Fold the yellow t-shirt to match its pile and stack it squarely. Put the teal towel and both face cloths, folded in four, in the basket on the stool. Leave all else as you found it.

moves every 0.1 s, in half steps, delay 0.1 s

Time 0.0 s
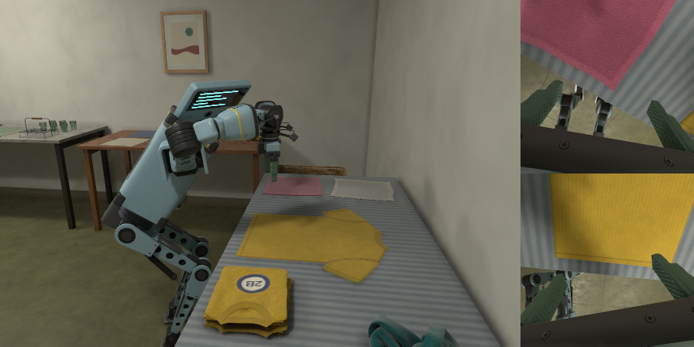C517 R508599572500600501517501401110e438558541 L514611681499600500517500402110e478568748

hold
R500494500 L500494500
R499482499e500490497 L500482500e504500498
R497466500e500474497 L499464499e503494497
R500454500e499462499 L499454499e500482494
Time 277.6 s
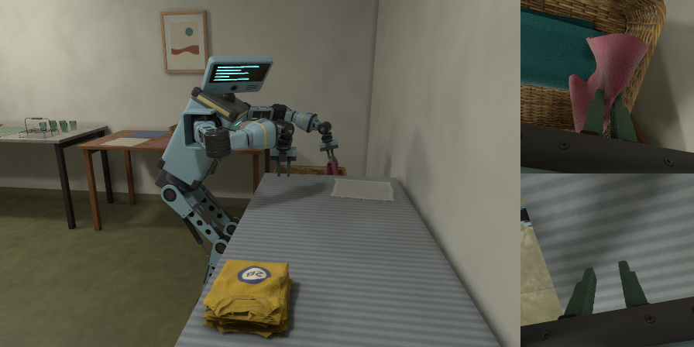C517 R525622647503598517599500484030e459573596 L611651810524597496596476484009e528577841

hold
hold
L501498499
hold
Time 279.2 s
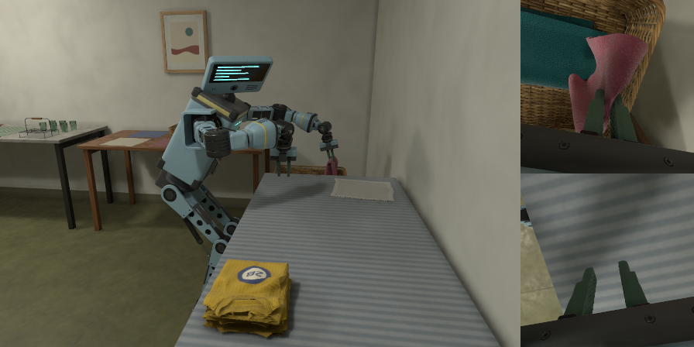C517 R525622647503598517599500484030e459573596 L611650810524597496596476484009e528577840

hold
hold
hold
hold
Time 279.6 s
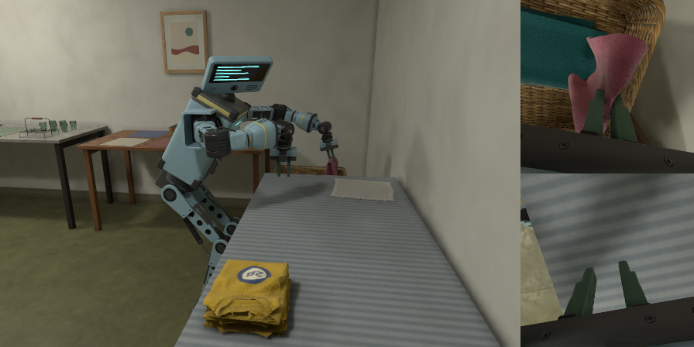C517 R525622647503598517599500484030e459573596 L611650810524597496596476484009e528577840

hold
hold
hold
L500512500
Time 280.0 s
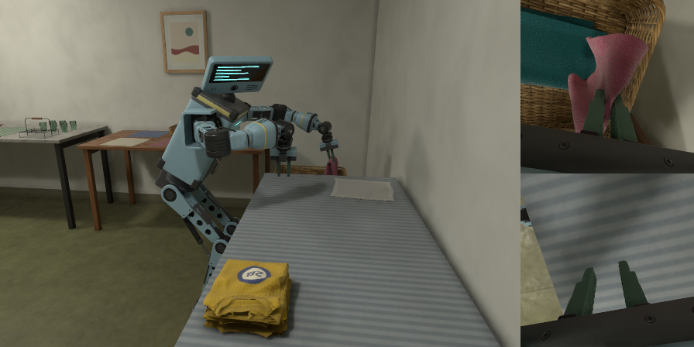C517 R525622647503598517599500484030e459573596 L611650810524597496596476484009e528577840

L499524499
L497530500500500497500
L496528502498500496500
L492530503498498496500
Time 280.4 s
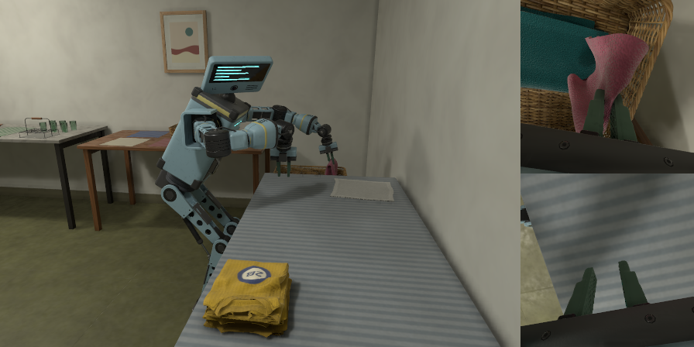C517 R525622647503598517599500484030e459573596 L610656810525597496595475484009e528580841

L490528502498498496500
L482526502498500496500
L477524504500500494500
L475524504500500494500e485498522
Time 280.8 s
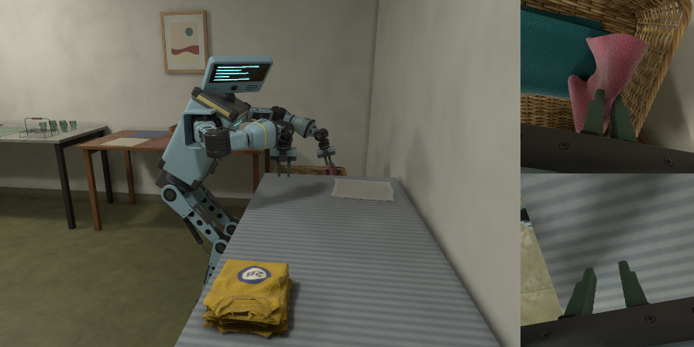C517 R525622647503598517599500484030e459573596 L606662810528596496595471485009e525581844

L475524504498500496500
L475524504498500496500
L470526505498500496500
L472524504498500493500
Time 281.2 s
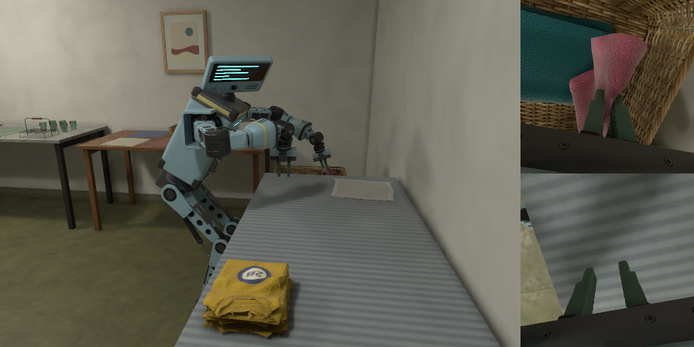C517 R525622647503598517599500484030e458572596 L600667811531595495594468485009e522582849

L473524505
L475522504498500496500
L477520504498500493500
L477520504498500493500
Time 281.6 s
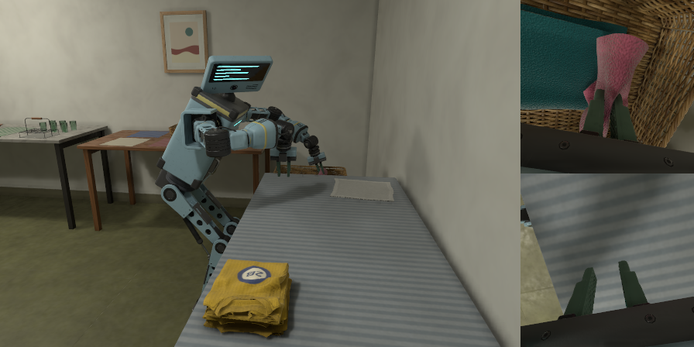C517 R525622647503598517599500484030e458572596 L595672812535593494592464485009e519583853

L477520504500500494500
L480518503500500494500
L483514503
L484512502498500496500
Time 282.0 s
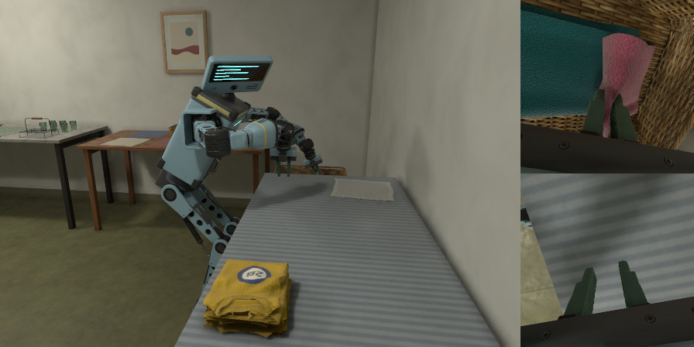C517 R525622647503598517599500484030e459572596 L590676813538592494591461485009e516585856

L486512500498500496500
L492508500
hold
hold
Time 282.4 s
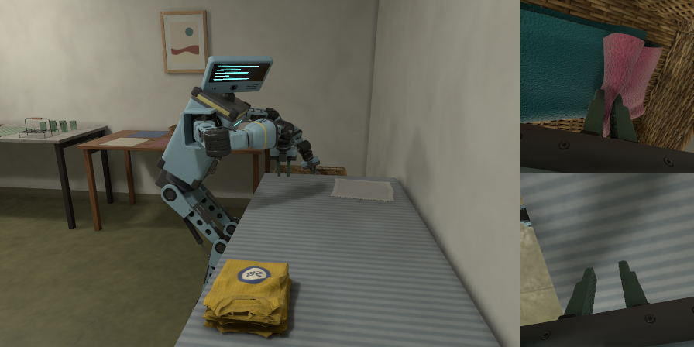C517 R525622647503598517599500484030e458572596 L588678813540592493590460485009e515585857

hold
L496504502500500497500
L489508503500500494500
L483514503498500493500
L483514503498500493500
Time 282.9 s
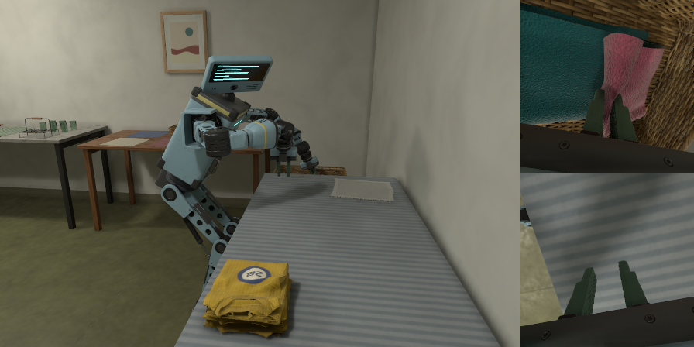C517 R525622647503598517599500484030e459572596 L586680814542590493589457485009e513587858

L482514502500500494500e493500507
L480514503500500494500e489504509
L482514502498500496500e489506509
L483512503498500496500e489506509
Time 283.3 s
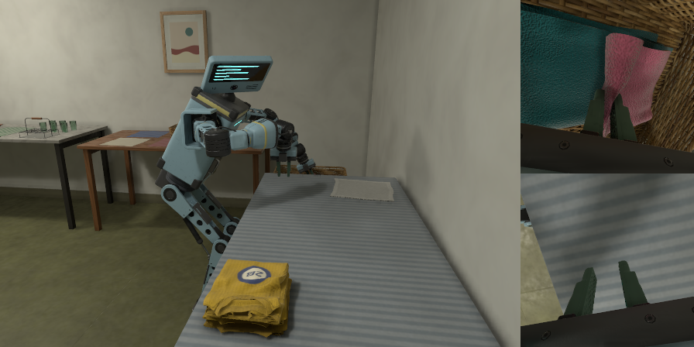C517 R525622647503598517599500484030e459572596 L582683814546589493587454486009e511587860

L489506500e490506507
hold
hold
hold
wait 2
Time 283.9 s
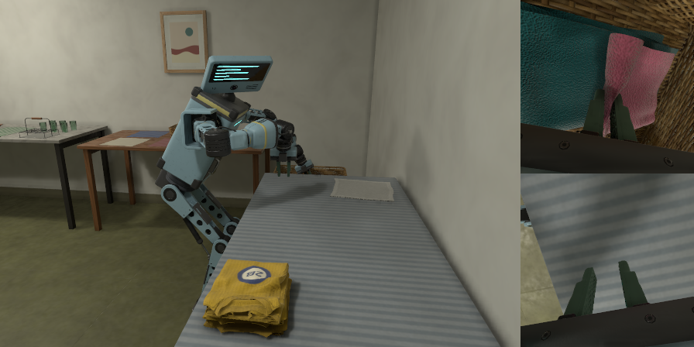C517 R525622647503598517599500484030e459572596 L581683814547588492587453486009e510588861

L500502503
hold
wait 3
L497498500501500501510
L496498502500500503500
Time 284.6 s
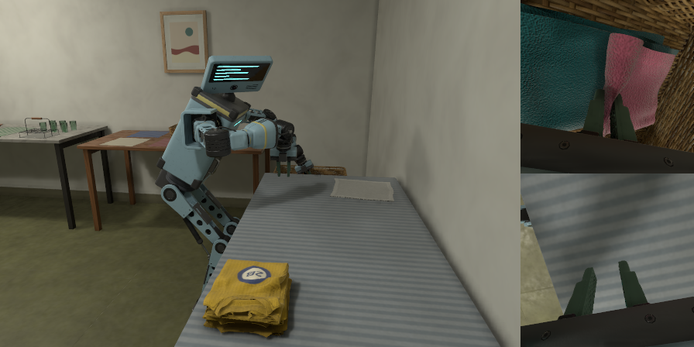C517 R525622647503598517599500484030e459572596 L581684815546588493587453485014e510588861

L494498500
L493498502500500503509
L493498502
L493498502501500501510
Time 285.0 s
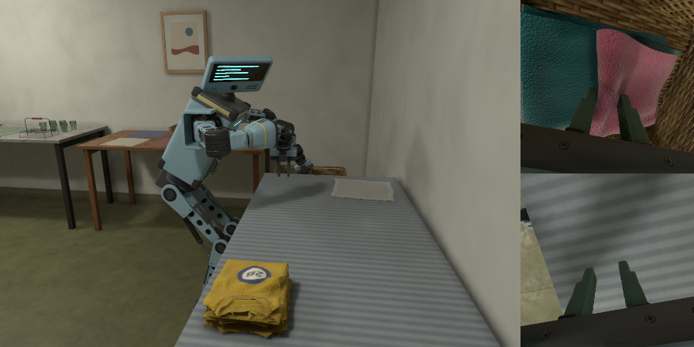C517 R525622647503598517599500484030e459572596 L579683815544589493588455486028e509587862

L492498500
L492496500500500503500
L487498502500500506500
L483498503500500506500
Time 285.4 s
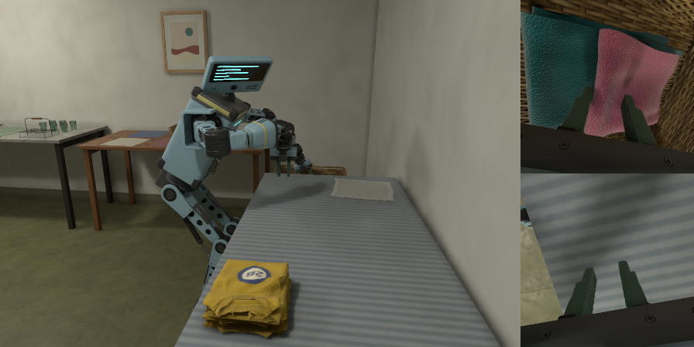C517 R525622647503598517599500484030e459572596 L576683815542591493589458485038e509587862

L480498503500500506500
L479498502502500507500
L479498502502500507500
L480498503502500507500
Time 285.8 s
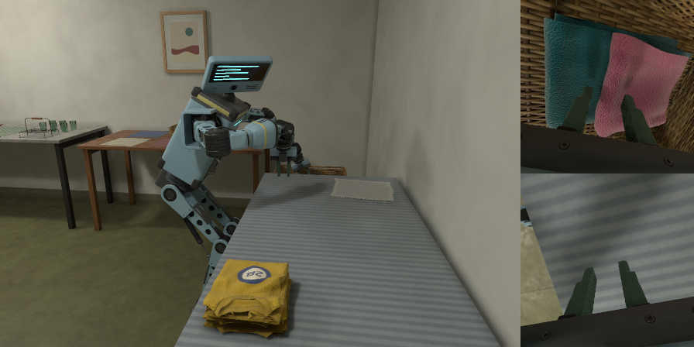C517 R525622647503598517599500484030e458572596 L572682816538592494591462485038e507586864

L480500503502500507500
L480496503500500508503
L486482500500500508500
L493468499502500510505
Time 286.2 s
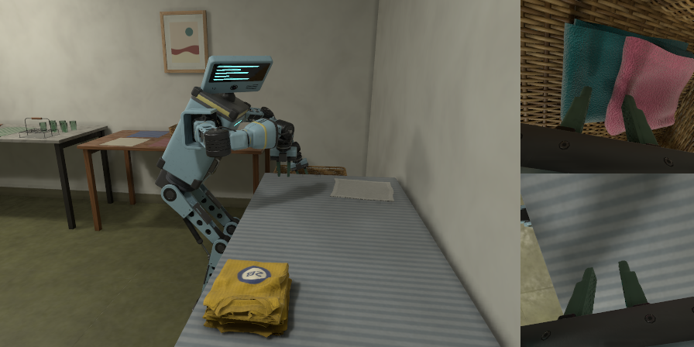C517 R525622647503598517599500484030e459572596 L569680817533594495593467485041e506584865

L497458500502500513500
L499452499502500516505e506472500
L504444493503500514500
L509440487502500513505
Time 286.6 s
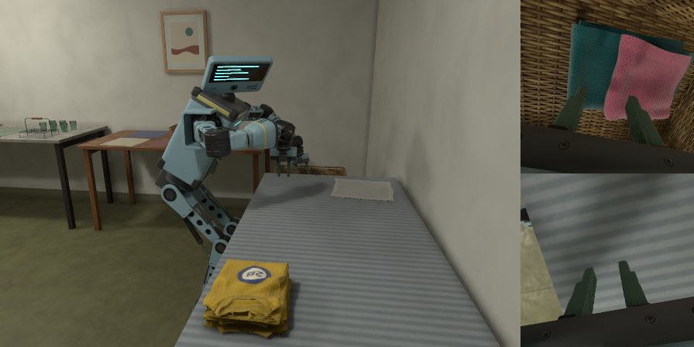C517 R525622647503598517599500484030e459573596 L569670816523597496596477484050e507579865

L521438481502500513500
L532434475503500514505
L536434471503500514500
L534436469502500513505
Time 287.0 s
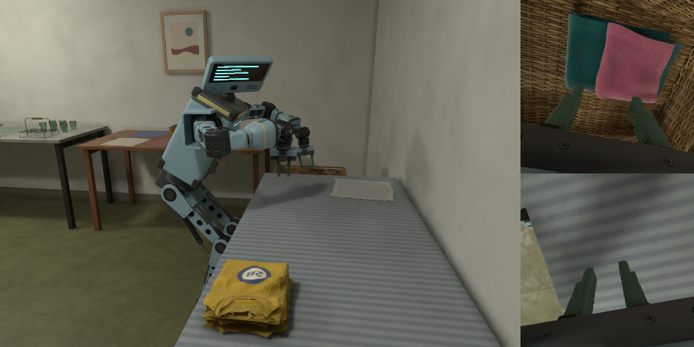C517 R525622647503598517599500484030e459572596 L574656811513599498598487484060e513575861

L531438466502500513500e534472464
L529438467502498510504e537472461
L527444465502500510500e534478461
L523450467502500510503e533484459
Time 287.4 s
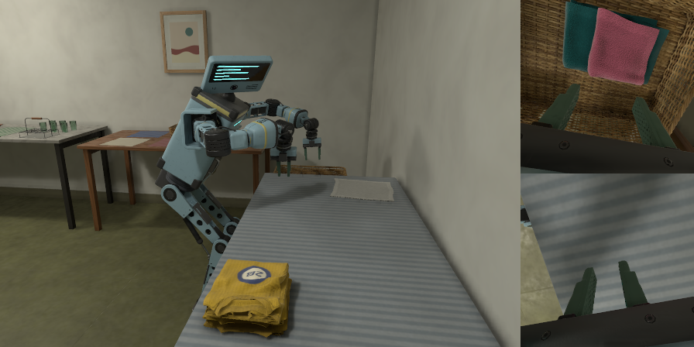C517 R525622647502598517599500484030e459573596 L580643804504600499599496484069e520570852

L524450465500500506500e528480461
L519464471500500506500
L511480483502500504500
hold
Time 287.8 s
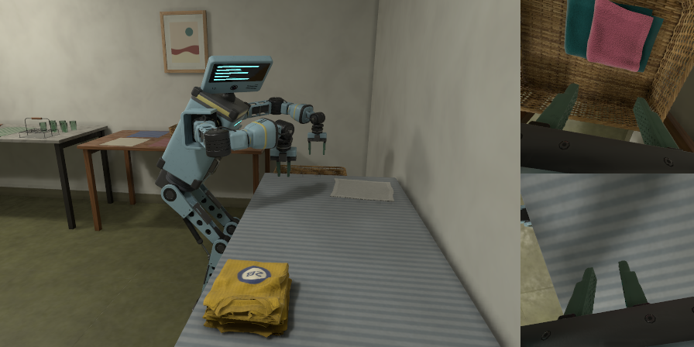C517 R525622647503598517599500484030e459572596 L585634797500600500599500484072e525566845

hold
hold
R516500504497500497500 L504494479500500497496
R533502509496500493497 L506488456498500493492
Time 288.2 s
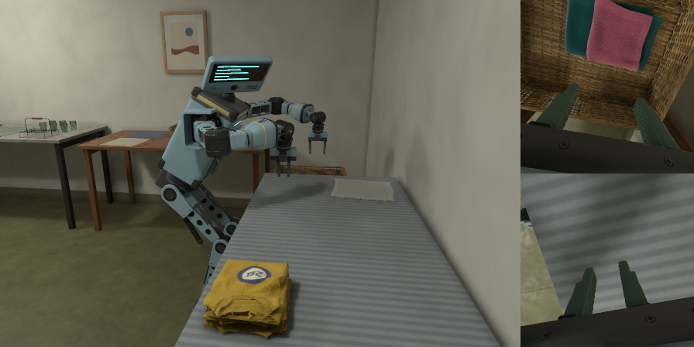C517 R526622648504599516599499484030e460572596 L585634796501600500599499484068e525566845

R544502511497502492500 L508486442500500492500
R547502514495502490500 L509486440500500492495
R551504515493500490500 L511486433498500490500
R554506515493500490500 L512486429497500489494
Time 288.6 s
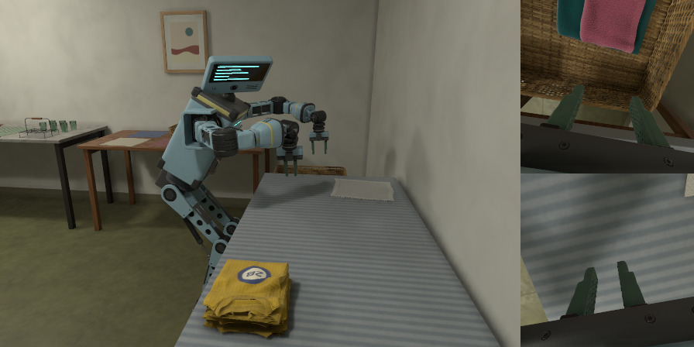C517 R536622651510599513598492484027e468573599 L587631782507600499598493484059e529565838

R559506516494502489500 L513488425497500489500e520488455
R561506516493502488497 L516490422498500490494
R564508516493502488500 L517492420498500487500
R567508516493502488500 L517496417498500487493
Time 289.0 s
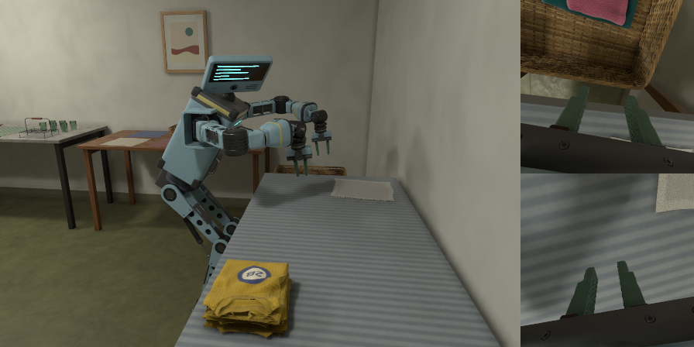C517 R550624654519598507597483483024e478574604 L590628765516599498597484484047e534563827

R568508518493500488500 L519496419498500487500
R571508517493500488496e548498534 L521498419498500487492
R573510516494502489500e548498537 L529502420498500487500
R573510516493502490500e544502538 L533504421497500489492
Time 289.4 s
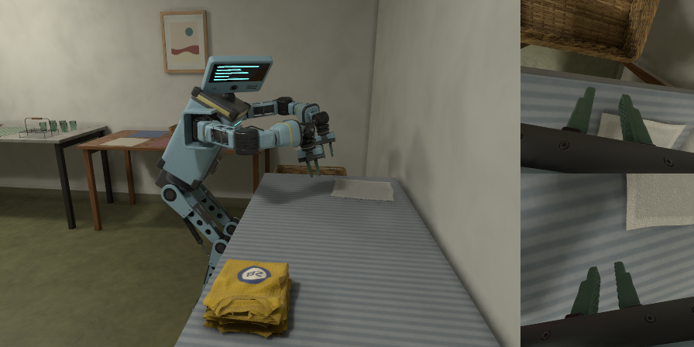C517 R565626658527596502595474484020e488574611 L595628747525597497596475485032e537564812

R570514516493500490500e544506541 L534506422498500487500
R568516515493500490496e539508540 L534510425498500487493
R561518514494502489500e538510538 L533512432498500487500
R556518514494502489500e534508537 L532510437498502487500
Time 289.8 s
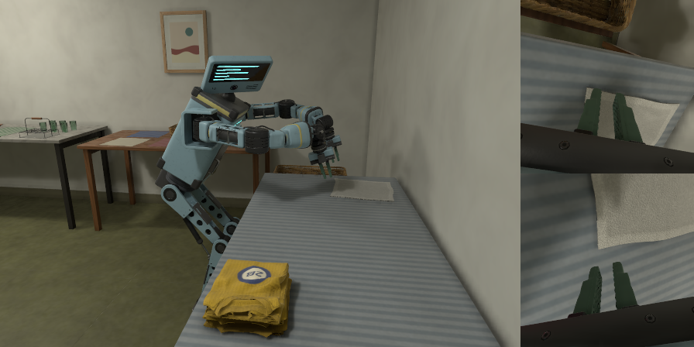C517 R580629661533594497593467485016e497576620 L602630731533594495593466485017e538567796

R550522514495500490500 L526518440498502490500
R543528513497500492500 L522524444497500492500
R536538512497500494500 L517536450498500493500
R530538509498500496500 L516536460500500494500
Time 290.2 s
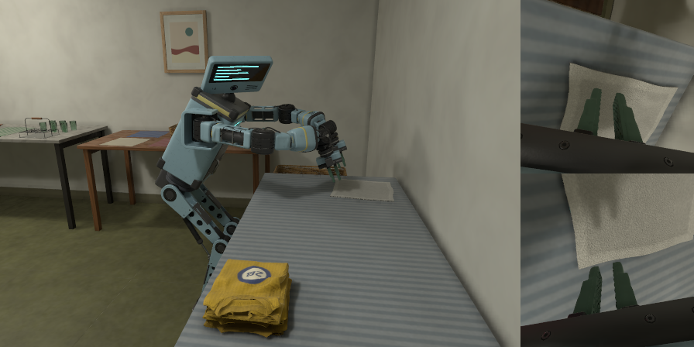C517 R590635664539592494591461486016e503579628 L607636719539592494591461485017e537573781

R517524505 L508524477
R504508501500500497500
hold
hold
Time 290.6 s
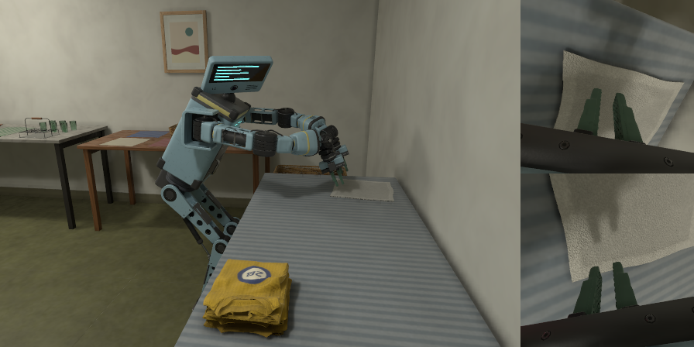C517 R592638665540591494590459486016e504581629 L608639716540592494590460485017e535575776

R501516501 L500516500
R501534501 L497534500
R501542501 L497542500
R501536501 L497538500
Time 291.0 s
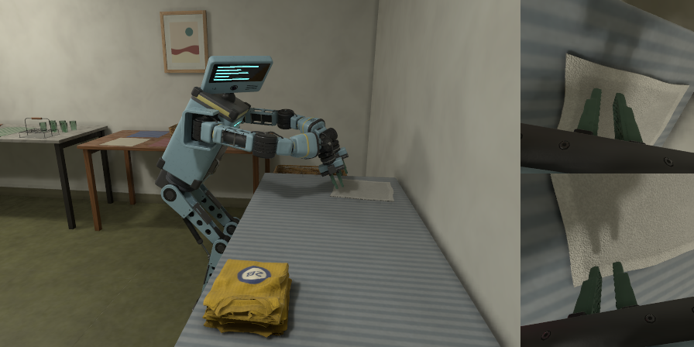C517 R592644665540591494590459486016e504584630 L607644716540592494590460485017e535578776

R500526503 L497526500
R499518501 L499516501
R500512500 L501512501
R501510499 L500512500
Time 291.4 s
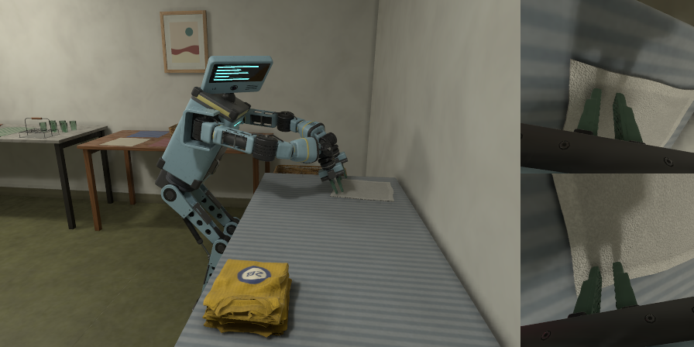C517 R592649665540591494590459486016e504586631 L607649716540591494590460485017e535581775

hold
R500504500
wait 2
L500506500
R500506500
hold
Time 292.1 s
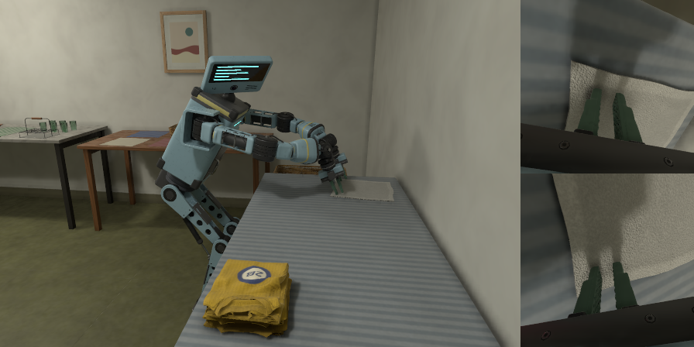C517 R592649665540591494590459486016e504586631 L607650716540591494590459485017e535582775

L501506499500500500500
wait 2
R494506500 L493506502
R486506503 L484506502
R477506504 L477506504
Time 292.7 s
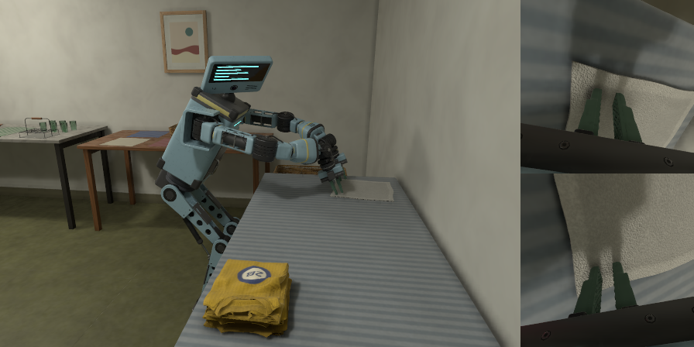C517 R591649666541591494590459486016e503586630 L606650716541591494590459485016e535581777

R475506504e490494485 L472506504
R472506504 L468506505
R469506504 L465506505
R465506505 L461506507
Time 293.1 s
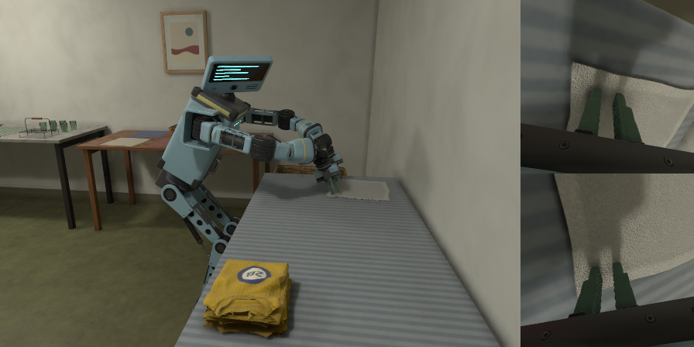C517 R586649667541591494590458486016e501585626 L600649717541591493590459485016e537578783

R462506505 L458506507e505482527
R461506507 L455506507
R459506506 L452506507
R456506506 L449506507
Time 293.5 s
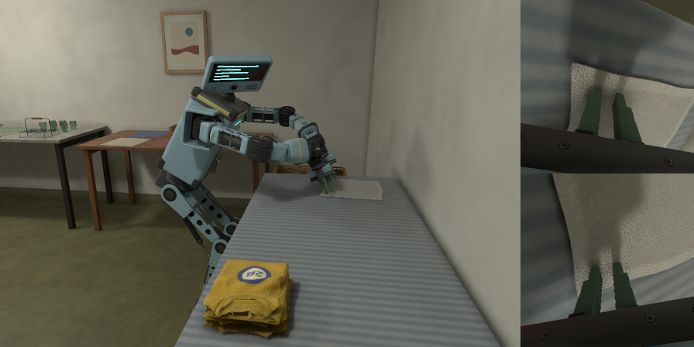C517 R578649668541591494590459486016e497585622 L591649719541591494590458485016e538574789

R453506506 L451508509
R452506507 L448508509
R452506507 L447506510
R452506507 L445508509500500503500
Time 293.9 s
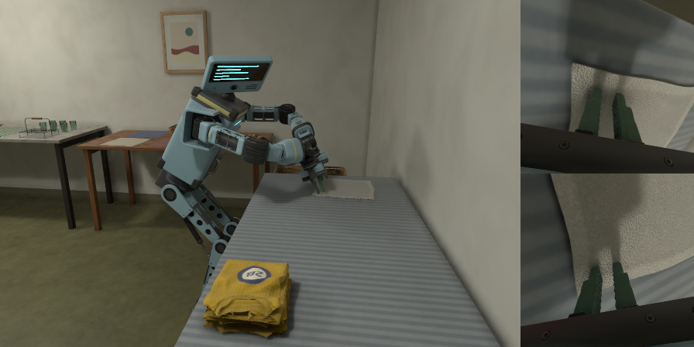C517 R568649669541591494590458486016e493586618 L581649720541591493590458485016e539572794

R451506506e484494482 L445508509
R451506506 L445508509
R452506507 L445508509e500492508
R452506507 L447508510e500490508
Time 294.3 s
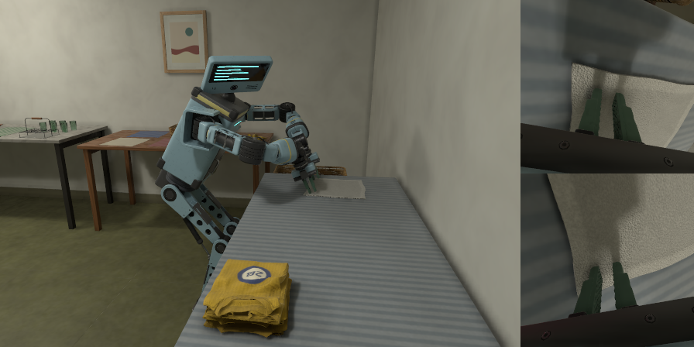C517 R559649671541591494590459486016e490585614 L570649722541591493590458486016e539570797

R452506507 L448508509e500496506
R455506507 L448508509e500500506
R456506506 L449508507e500500506
R459506506 L454508509e500498503
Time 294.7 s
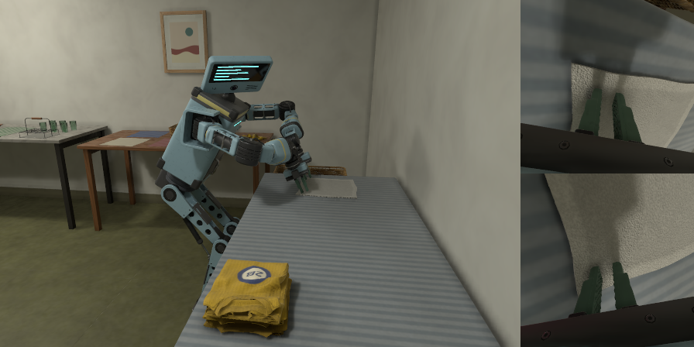C517 R550649672541591494590459486016e486585611 L560649724541591493590458486016e539569799

R461506504 L456508508
R463506504 L458508507
R465506505 L461508507
R469506504 L463508507
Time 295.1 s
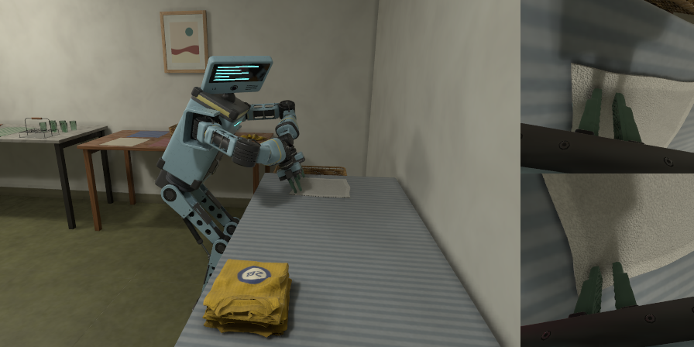C517 R542649674541591494590459486015e484586609 L552649725541591493590458486016e539568799

R472506504 L468508505
R475506504 L472508504
R480506503 L476508505
R487506502 L483508503
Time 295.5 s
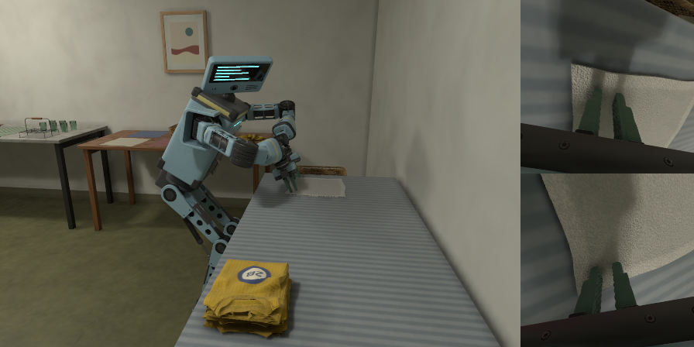C517 R538649674541591494590459486015e483586609 L547649726541591493590458486016e539568799

hold
hold
hold
R499482499500500506503 L499484501502500507500
R504458498500500508513 L504460501502500510512
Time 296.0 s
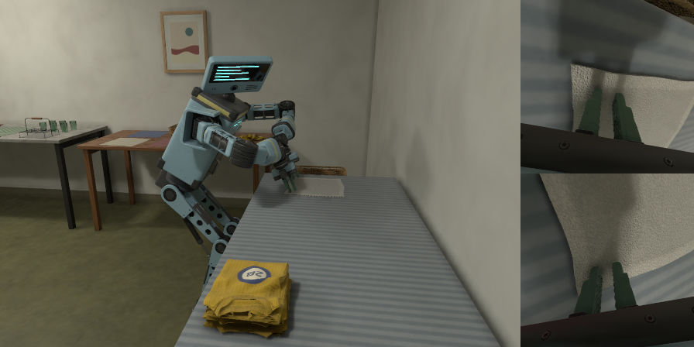C517 R537649674540591494590459486016e483586608 L546649726541591494590459485016e539567800

R515448495502500513500 L518448498502500513500
R524452492503500520511e514460505 L525452499502500518520
R534458490504500523500e520464511 L534458499504500523500
R539464490504500523512 L541464500504500523513
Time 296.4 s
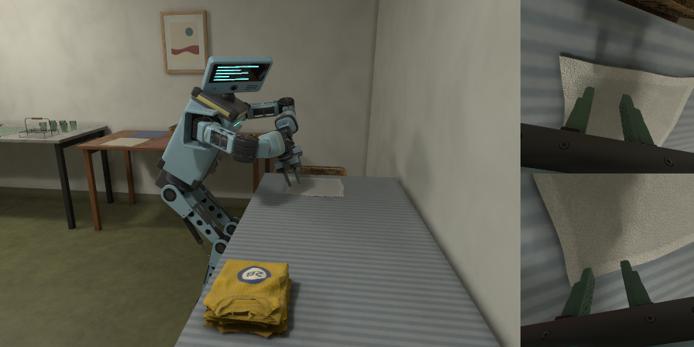C517 R541638673529595496594470485039e486578610 L550639726530595495594470485039e538562803

R542474487505500524500 L545474499504500523500
R543480486504500523512 L547482497504500523511
R548488487502500521500 L548488496504500523500
R548492490503500520508 L549490494503500520509
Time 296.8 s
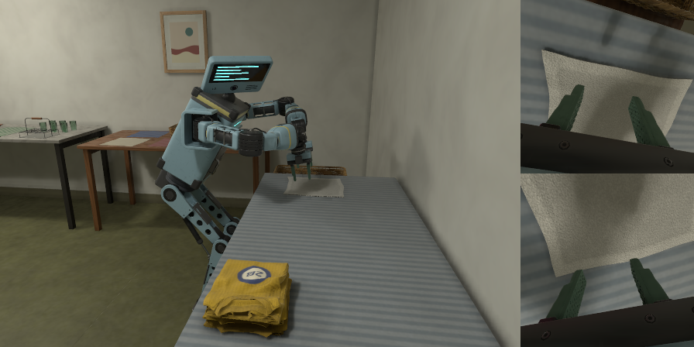C517 R551633670512599498598488484064e492576615 L560633726512599498598488484063e538563801

R545494490503500517500 L548494496502500516500
R539496490502500513500 L541496494502500513500
R522498494502500507500 L524500498502500507500
hold
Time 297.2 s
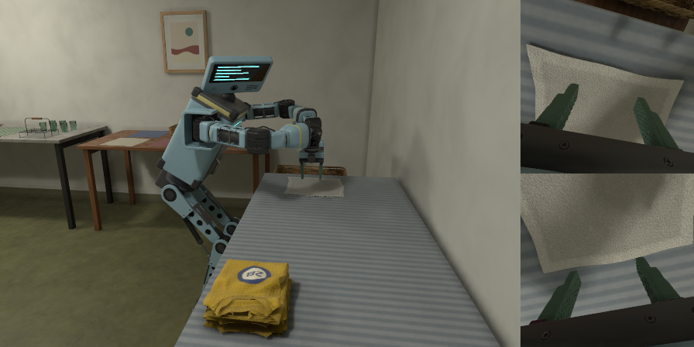C517 R560632668500600500599500484072e498576621 L569632724500600500599500484073e538566795

L500500500
hold
R500506500 L500506500
R503534500 L497532497e501512493
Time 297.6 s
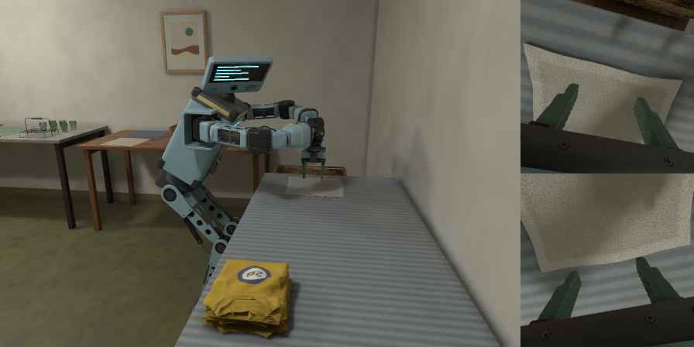C517 R560632668500600501599500484072e498576621 L569633725500600500599500484073e538566795

R506562500 L497562494e501524487
R507576498 L496576493
R506572500 L497572494
R503548500 L500548497500500500500
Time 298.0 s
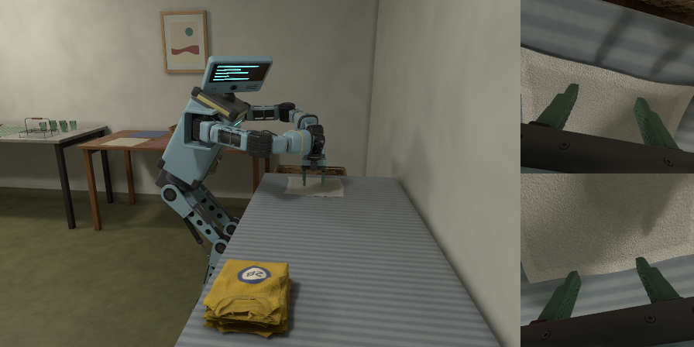C517 R561645668500600501599500484072e499583623 L569645723500600500599500484073e538573792

R500526500 L499524499
R501514499e503500503 L499514499
R500512500 L500512500
R500506500 L501508501
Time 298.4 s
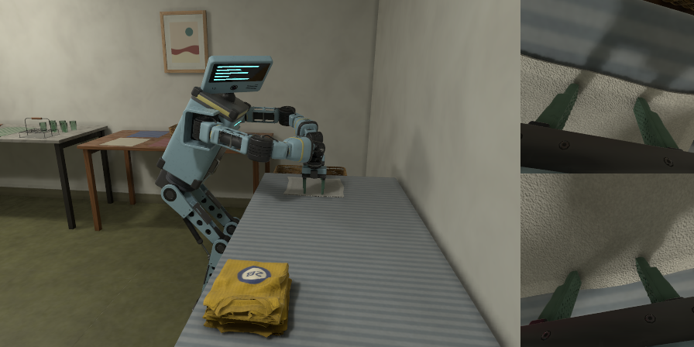C517 R561651668500600501599500484072e499584623 L568651723500600500599500484073e538575792

hold
R500506500499500501500
hold
hold
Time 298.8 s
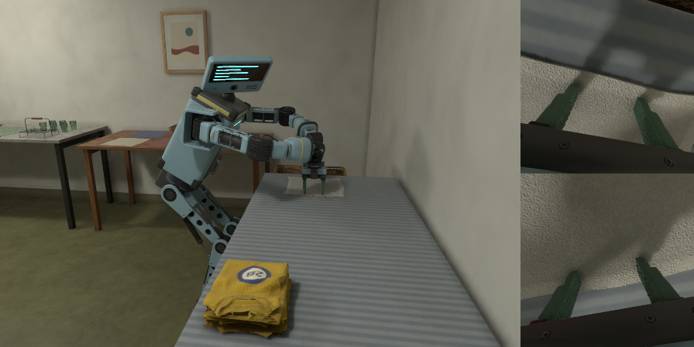C517 R561651668500600500599500484072e499584624 L568651723500600500599500484073e538576791

R500504500500500500494 L500506500500500500493
hold
L501506501
hold
